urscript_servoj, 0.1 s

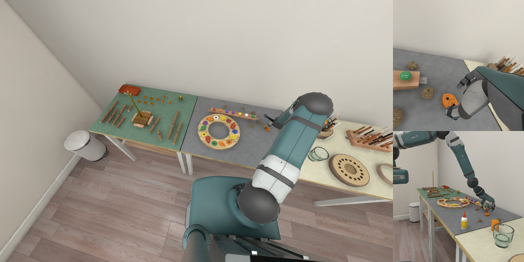R joints 32 62 91 -13 23, 615 -315 45, 19 16 -97, 64 -77 0, 34, tips 15 13 124, 15 81 125, 7 43 74. Torso joints 715. Base. Camera 9 178 873, 53 4 -85, 7 -100 0
servoj([0.5591, 1.0868, 1.5914, -0.2208, 0.4012])
rq_move(165)
set_thumb([0.015, 0.013, 0.124])
set_index([0.015, 0.081, 0.125])
set_middle([0.007, 0.043, 0.074])
set_torso([0.715])
set_base([0.000, 0.000, 0.0000])

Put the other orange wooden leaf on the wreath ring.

servoj([0.5603, 1.1008, 1.5890, -0.2412, 0.4248])
set_base([0.000, 0.000, 0.0001])
